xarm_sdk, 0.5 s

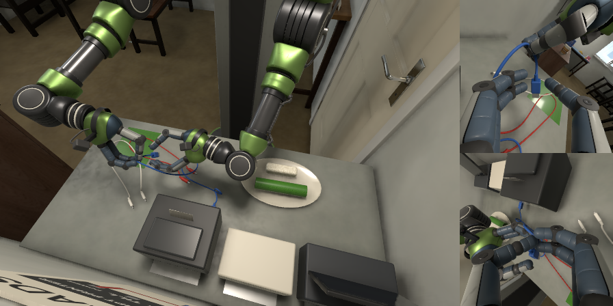R 527 -62 167, 11 67 -73, 48 -68 -55, 0, tips 0 -7 130, 12 5 131, -12 5 131. L 482 -49 147, 43 -87 -24, -72 -50 48, 26, tips 0 22 145, 12 -22 146, -12 -21 146. Base. Camera 701 259 635, -51 -21 -83, -39 92 0
right.set_servo_cartesian([526.5, -61.6, 167.0, -142.9, -23.5, 18.6])
right.set_gripper_position(0)
right.move_thumb(0.0, -6.8, 129.6)
right.move_index(11.5, 5.2, 131.1)
right.move_middle(-11.5, 5.4, 131.3)
left.set_servo_cartesian([481.5, -48.6, 147.0, 116.8, -57.4, 3.6])
left.set_gripper_position(173)
left.move_thumb(0.0, 21.5, 145.2)
left.move_index(11.5, -21.6, 146.1)
left.move_middle(-11.5, -20.9, 146.3)
base.move(0.0, 0.0, 0.0)

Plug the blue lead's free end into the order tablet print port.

right.set_servo_cartesian([526.9, -61.5, 166.9, -142.9, -23.5, 18.6])
right.move_thumb(0.0, -0.5, 125.8)
right.move_index(11.5, 1.2, 128.7)
right.move_middle(-11.5, 0.7, 128.6)
left.set_servo_cartesian([482.1, -49.0, 147.0, 115.8, -57.6, 3.5])
left.set_gripper_position(67)
left.move_thumb(0.0, 12.8, 145.4)
left.move_index(11.5, -14.5, 146.1)
left.move_middle(-11.5, -12.1, 146.5)
base.move(0.1, 0.1, 0.0)
